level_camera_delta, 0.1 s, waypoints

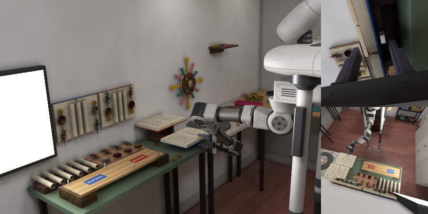R 194 672 1832, -76 0 65, 1 100 0, 47. Base. Camera 723, -1 25 97, 100 5 0

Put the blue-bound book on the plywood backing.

R492500506501500501460 B500500500
